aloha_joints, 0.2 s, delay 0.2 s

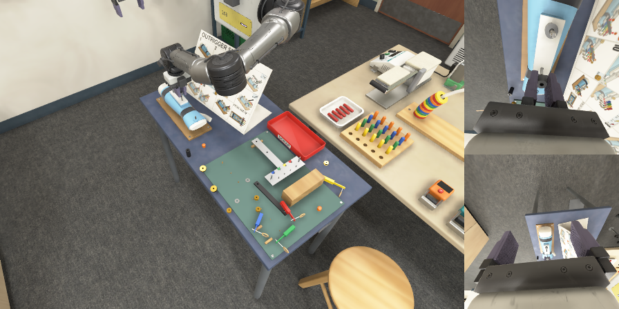R joints 132 74 -122 127 -76 91 -41, 380 -360 341, 0 0 -100, -100 -1 0, 94. L joints 89 21 -108 114 82 -74 0, 408 26 148, 0 0 -100, -100 7 0, 16. Torso joints 359. Base. Camera 817 871 927, -38 -46 -80, -77 64 -1
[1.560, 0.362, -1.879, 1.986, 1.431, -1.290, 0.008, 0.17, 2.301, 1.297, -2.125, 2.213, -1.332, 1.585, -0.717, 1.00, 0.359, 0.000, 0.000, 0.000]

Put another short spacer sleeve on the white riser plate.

[1.508, 0.353, -1.909, 1.956, 1.373, -1.262, 0.007, 0.00, 2.301, 1.296, -2.125, 2.213, -1.332, 1.585, -0.717, 1.00, 0.359, 0.000, 0.000, 0.000]
